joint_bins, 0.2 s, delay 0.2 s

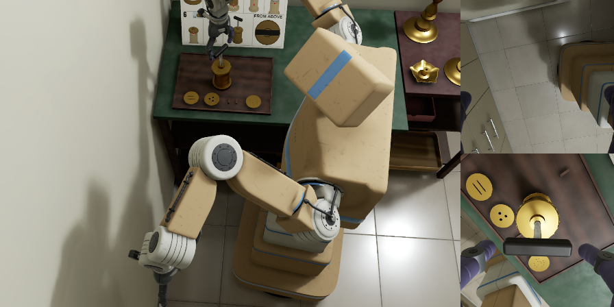R joints 127 40 -132 99 -69 24 -99, 407 -353 222, 0 0 -100, -47 -88 0, 82, tips 0 -49 146, 0 49 147. L joints 127 -12 105 105 74 33 -93, 344 442 294, 0 0 -100, 0 -100 0, 126, tips 0 75 146, 0 -74 147. Torso joints 589. Base. Camera 141 619 1432, 10 -43 -90, -98 -22 -1

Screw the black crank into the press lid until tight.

128 128 128 128 128 128 128 150 128 132 128 128 123 128 128 128 128 128 128 128 128 255 128 128 128 128 128 128 128 128 128 128
